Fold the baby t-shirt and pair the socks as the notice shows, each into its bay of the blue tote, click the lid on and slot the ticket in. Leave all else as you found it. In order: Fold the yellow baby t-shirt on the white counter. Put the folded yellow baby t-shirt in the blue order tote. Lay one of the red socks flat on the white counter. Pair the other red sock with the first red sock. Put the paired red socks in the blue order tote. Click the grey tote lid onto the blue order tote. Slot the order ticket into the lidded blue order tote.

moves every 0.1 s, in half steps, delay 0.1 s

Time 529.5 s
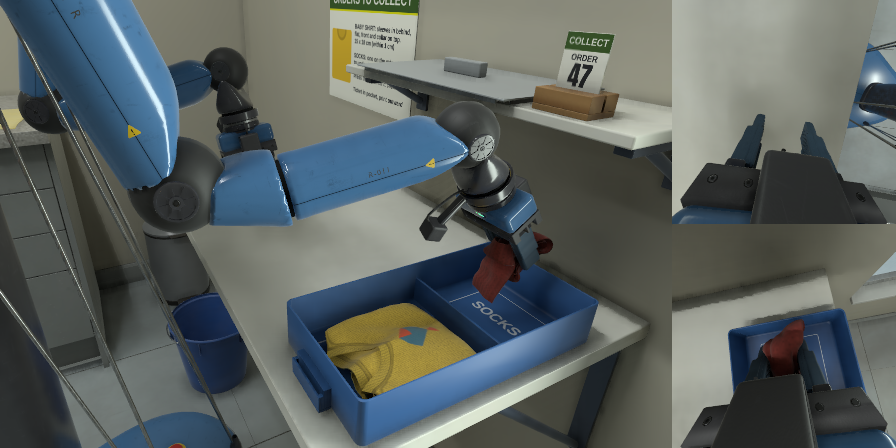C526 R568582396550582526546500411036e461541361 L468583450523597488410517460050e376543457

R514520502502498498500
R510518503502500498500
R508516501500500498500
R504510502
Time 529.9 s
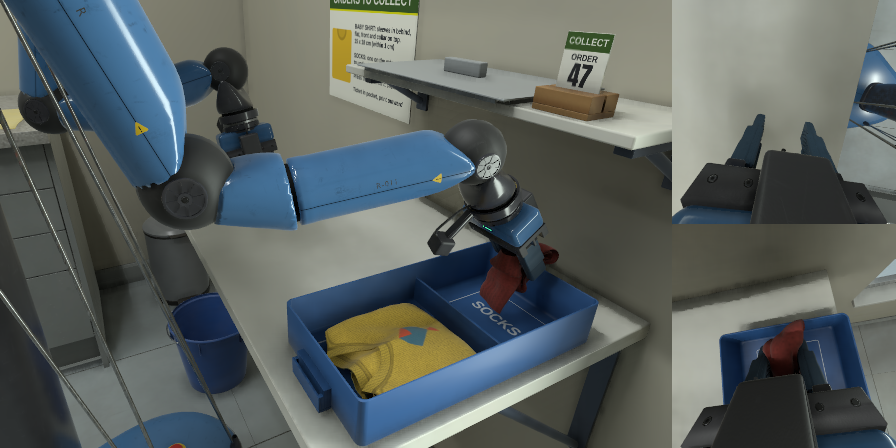C526 R571586397551581527547500412036e463541361 L468583450523597488410517460050e376543457

hold
hold
hold
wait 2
R504506502502500498500
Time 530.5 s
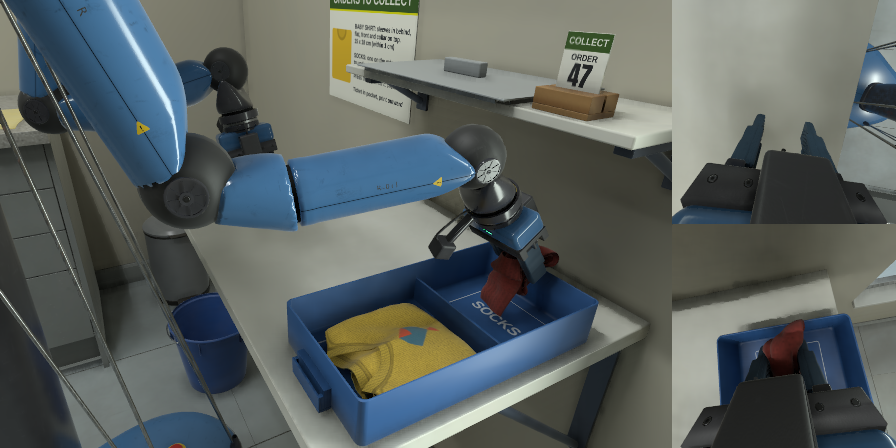C526 R571587397552581527547500412036e463541362 L468583450523597488410517460050e376543457

R506514503
R506516503502500498500
R506514503
R504514502502500498500
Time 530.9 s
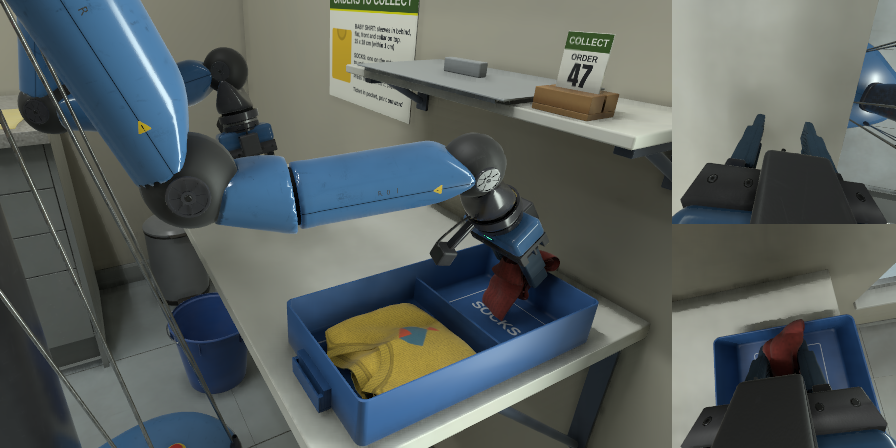C526 R573590397553580528547500412036e464540362 L468583450523597488410517460050e376543457

R502512502
R500512500502500498500
R500510500
R498508498500500498500
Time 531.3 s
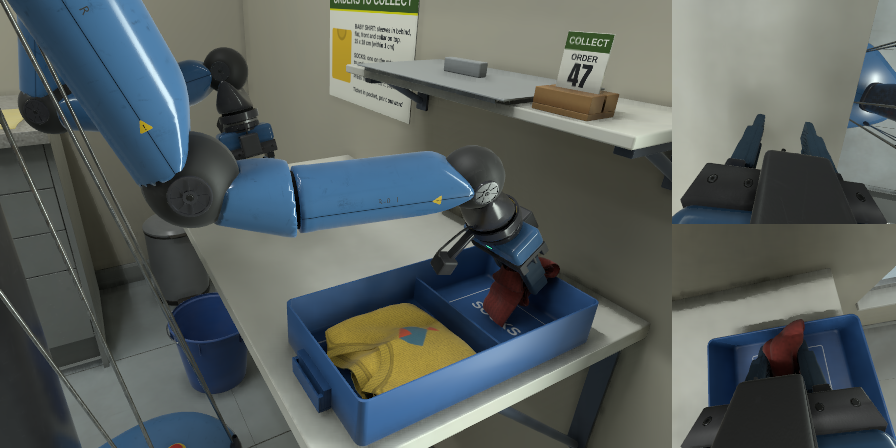C526 R573593398554579529547500412036e464540362 L468583450523597488410517460050e376543457

R496506498
R492506497
R491506495
R489506495
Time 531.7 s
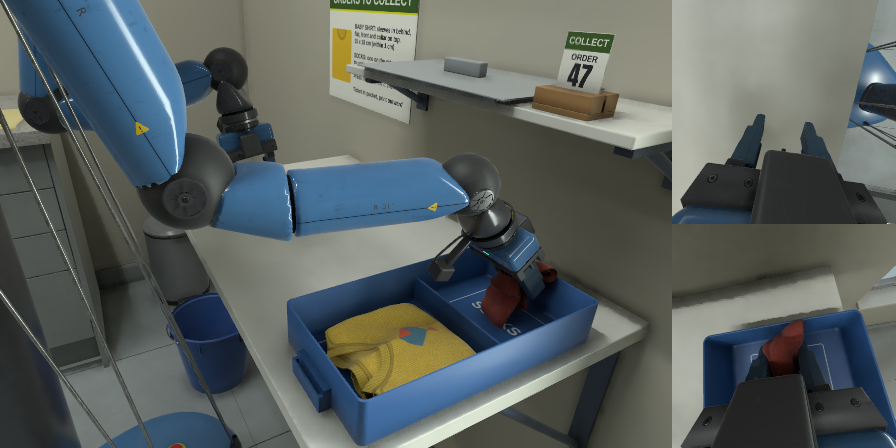C526 R572594397554579529547500412036e463541361 L468583450523597488410517460050e376543457

R489504495500500502500
R489502493
R489502493498500502500
R489504495498500504500
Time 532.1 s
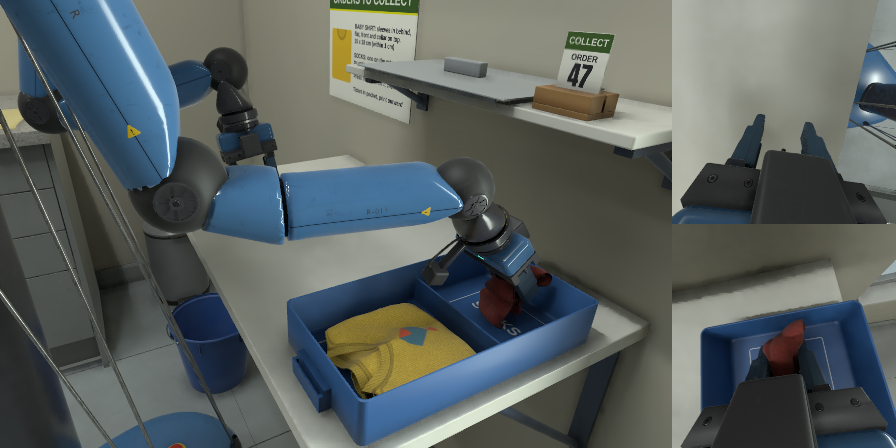C526 R570595396554579529547500412036e461541361 L468583450523597488410517460050e376543457

R489504495498500504500
R489504493496500504500
R489504495495500507500
R491504495495500509500
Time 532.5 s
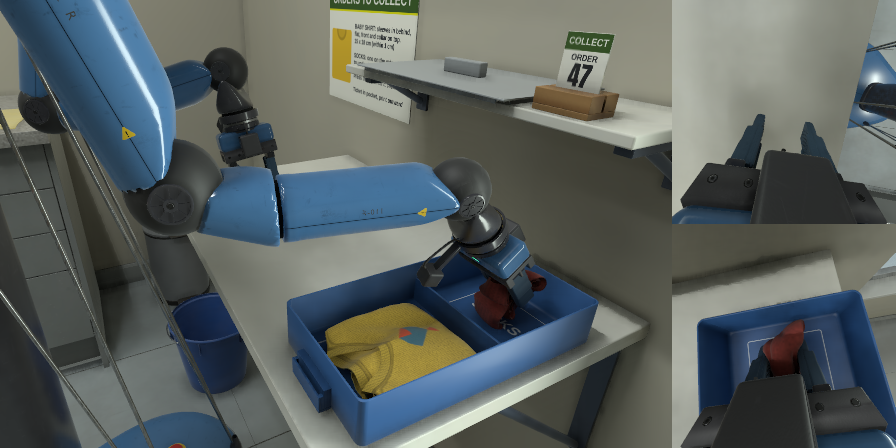C526 R568596395551581527547500412036e460542360 L468583450523597488410517460050e376543457

R491504495497500508500
R491504495497500508500
R492504497495500509500
R492504497495500509500
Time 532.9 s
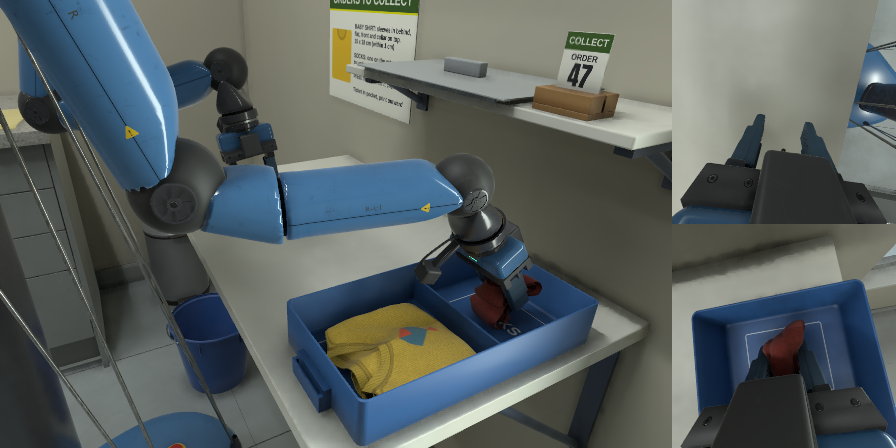C526 R566597394546585525547500412036e461541361 L468583450523597488410517460050e376543457

R494504497497500506500
R496502496496500504500
hold
R500500500500500500500
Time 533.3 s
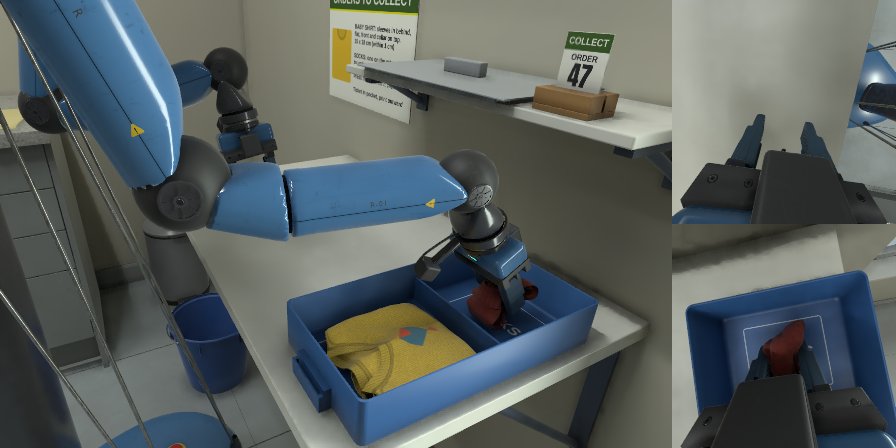C526 R564598393542588522547500412036e462541361 L468583450523597488410517460050e376543457

hold
hold
R498502498498500504500
R496506496495500511500
R494506497493500511500
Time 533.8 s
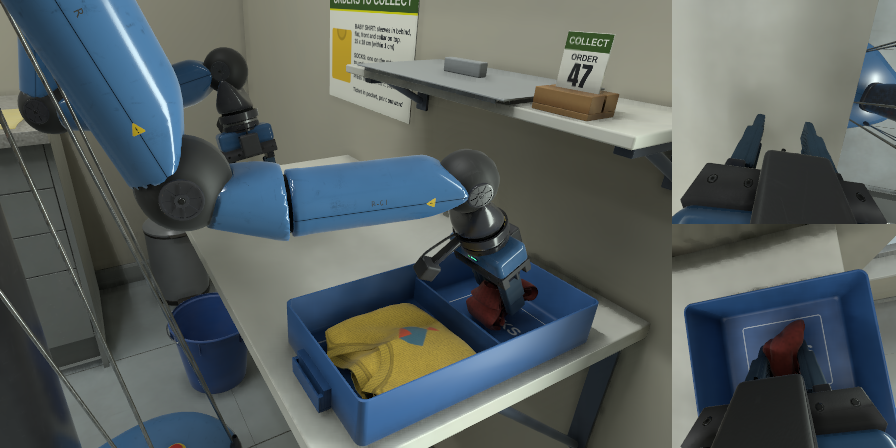C526 R564599393541589522547500412036e463541361 L467583450523597488410517460050e376543457

R496506498493500511500
R496506498493500511500
R496506498493500513500
R496506498495500513500
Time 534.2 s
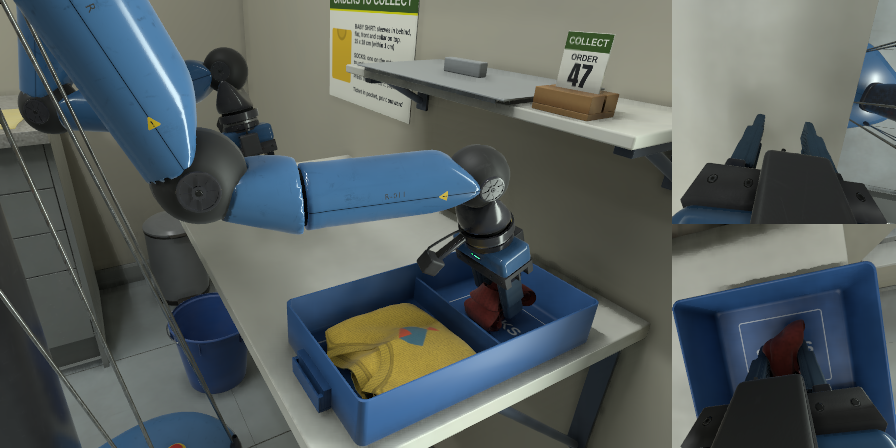C526 R563600392533593517547500412036e467539363 L468583450523597488410517460050e376543457

R496506498495500511500
R494508497493500511500
R496506498493500511500
R496506498495500511500
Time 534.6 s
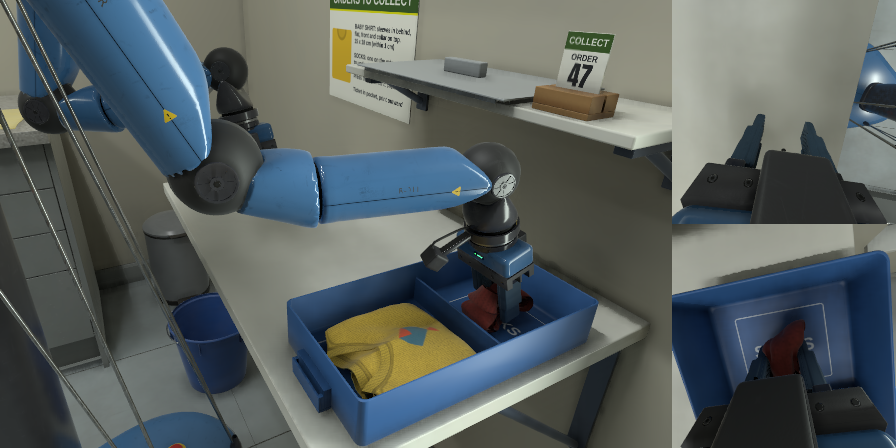C526 R562602392525596513547500412036e471537364 L468583450523597488410517460050e376543457

R498506498495500509500
R496508498495500511500
R496506498495500511500
R498504498495500509500
